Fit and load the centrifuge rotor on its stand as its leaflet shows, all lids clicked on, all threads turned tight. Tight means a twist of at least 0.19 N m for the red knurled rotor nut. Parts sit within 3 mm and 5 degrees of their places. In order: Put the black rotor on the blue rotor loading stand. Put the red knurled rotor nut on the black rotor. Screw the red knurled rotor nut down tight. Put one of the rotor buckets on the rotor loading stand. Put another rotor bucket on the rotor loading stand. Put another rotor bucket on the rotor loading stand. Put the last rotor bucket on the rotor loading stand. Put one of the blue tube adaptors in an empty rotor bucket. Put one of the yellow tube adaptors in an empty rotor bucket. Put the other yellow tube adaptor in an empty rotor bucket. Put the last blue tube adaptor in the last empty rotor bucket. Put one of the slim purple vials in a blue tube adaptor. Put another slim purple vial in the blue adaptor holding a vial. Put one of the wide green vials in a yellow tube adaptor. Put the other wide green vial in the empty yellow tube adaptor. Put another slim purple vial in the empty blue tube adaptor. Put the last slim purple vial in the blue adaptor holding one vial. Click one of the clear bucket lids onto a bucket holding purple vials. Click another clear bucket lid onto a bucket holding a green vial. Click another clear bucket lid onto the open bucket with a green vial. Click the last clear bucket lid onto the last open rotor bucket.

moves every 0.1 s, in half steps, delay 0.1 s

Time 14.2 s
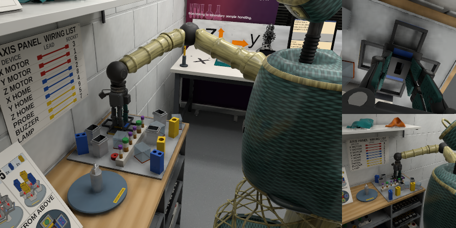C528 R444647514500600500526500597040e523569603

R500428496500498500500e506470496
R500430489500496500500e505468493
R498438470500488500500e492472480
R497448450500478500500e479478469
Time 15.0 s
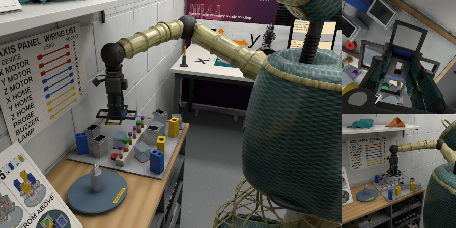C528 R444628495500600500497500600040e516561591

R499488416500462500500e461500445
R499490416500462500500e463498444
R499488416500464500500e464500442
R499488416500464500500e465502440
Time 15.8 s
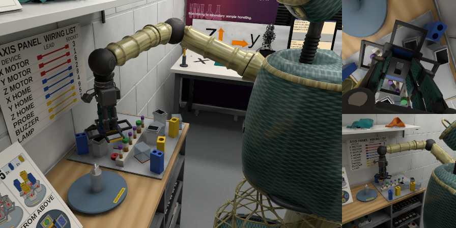C528 R443623459501600501444500583040e500560564

R497488416500464500500e474504433
R499490416499464502500e475504433
R499490416500462500500e478500428
R499488416500462500500e479504429
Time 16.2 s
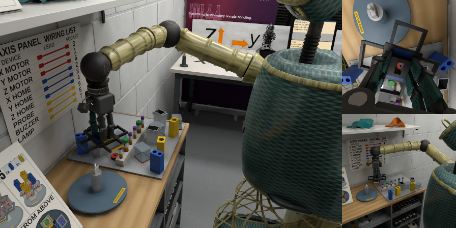C528 R442622443500600501426500567040e496561553

R499488416500464500500e482506427
R498490418500464500500e485504426
R499490421500466500500e486504427
R500492425499468502500e490506435
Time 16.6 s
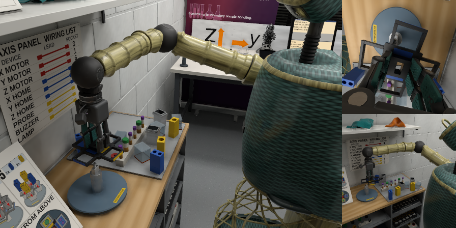C528 R442620425501600501410500543040e491562536

R500506447499478502500
R499518474500488500500
R498514493
hold
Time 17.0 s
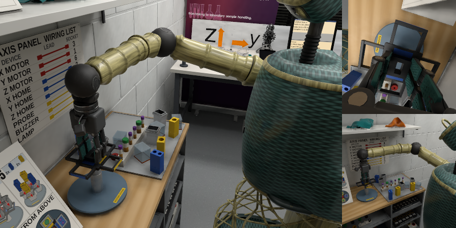C528 R442622415501600502405500530040e490564525

hold
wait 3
R502498501
hold
hold
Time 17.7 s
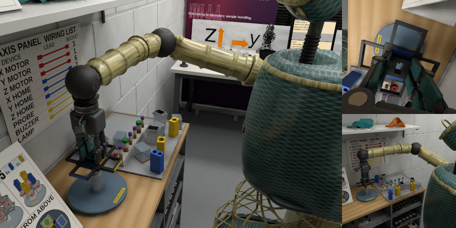C528 R442622415500600501405500530040e489564525

hold
R501516498497500501500
R501532498
R501528498497500501500e494520504
R501514498
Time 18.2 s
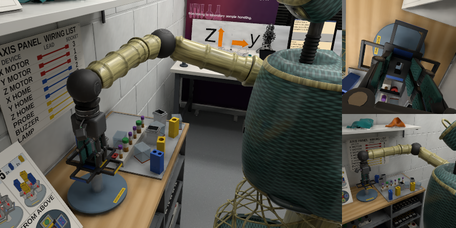C528 R442626415500600500405500530040e489565526

R500510500
R500508500
R500506500
hold
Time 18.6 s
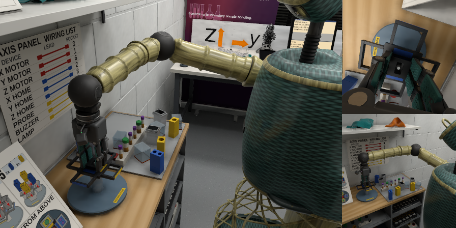C528 R442629415500600499405500530040e488568526

hold
hold
R500506500
R500514500
R500516500
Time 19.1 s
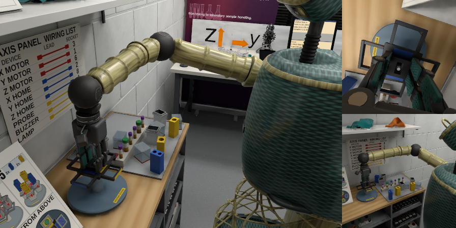C528 R442630415500600499405500530040e488568526

R500510500
R500504500
hold
hold
R500502500500500500510
